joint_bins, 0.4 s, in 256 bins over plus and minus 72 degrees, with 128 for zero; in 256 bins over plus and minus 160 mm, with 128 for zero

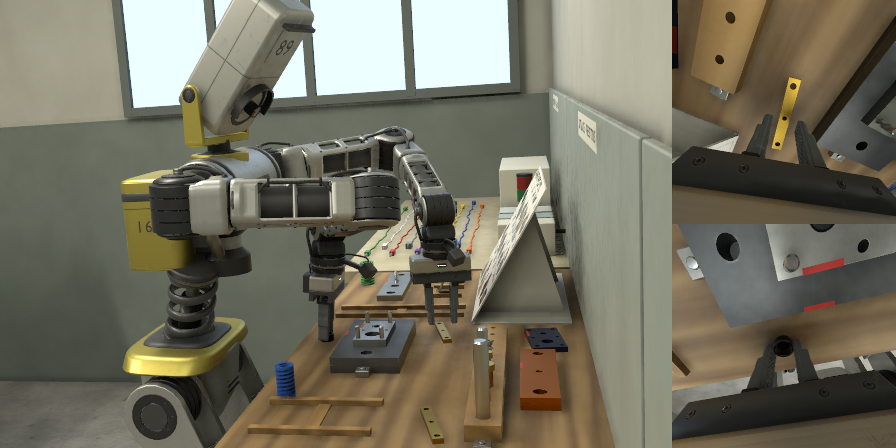R joints 88 -11 -107 110 -92 72 120, 188 97 18, -11 0 -99, 0 -100 0, 25. L joints 97 36 -113 107 -90 70 -6, 411 134 34, 0 0 -100, -97 -23 0, 32. Torso joints 414. Base. Camera 564 -1435 485, -21 96 -16, 98 21 -7

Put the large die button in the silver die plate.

134 134 137 133 136 133 125 2 128 128 128 128 128 128 128 75 128 128 128 128
